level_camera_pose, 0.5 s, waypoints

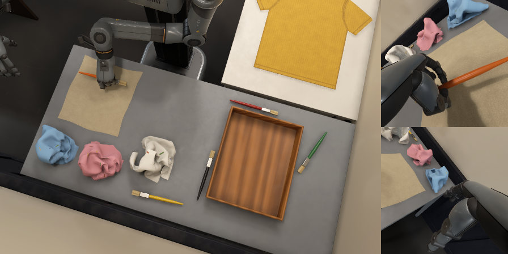R -650 964 456, 0 100 0, 13 0 -99, 96, tips 17 -13 122, 29 106 123, 6 107 125, -18 107 121. L -346 1123 432, 0 100 0, 6 0 100, 1, tips 17 -32 107, 25 -56 109, 6 -44 65, -13 -42 58. Base. Camera 1165, 0 98 20, 100 0 0
R338741364500600500513500401096t500500500i500500500m500500500r500500500 L414781358500600500506500600001t500500500i500500500m500500500r500500500 B500500500

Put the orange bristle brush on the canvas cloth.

L413790359500600500509500600001t501496499i500503498
